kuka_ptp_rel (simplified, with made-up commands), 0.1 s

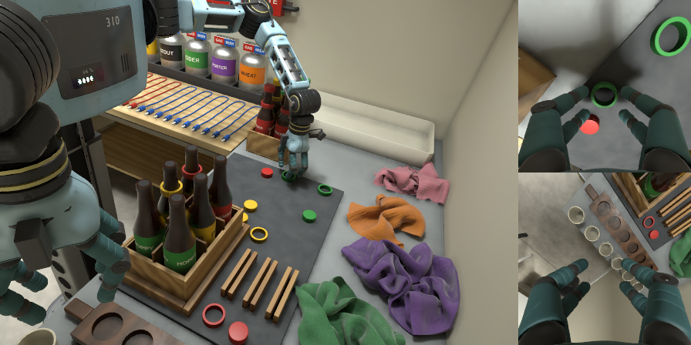R joints 102 75 -86 108 98 -104 -16, 429 -350 311, 0 0 -100, 64 77 0, 43, tips 19 -29 131, 19 30 131, -19 30 131, -19 -29 131. L joints 93 62 -123 96 -92 60 -12, 454 339 49, 0 0 -100, 68 -73 -1, 42, tips 19 29 131, 19 -29 131, -19 -29 131, -19 29 131. Torso joints 744. Base. Camera 651 -456 608, -28 76 -59, 90 42 11

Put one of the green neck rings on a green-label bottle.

R: GRIP(42.9)
L: PTP_REL {A1 -0.63, A2 -0.34, A3 0.00, A4 -0.51, A5 -0.10, A6 -0.54, A7 -0.04}
L: GRIP(33.0)
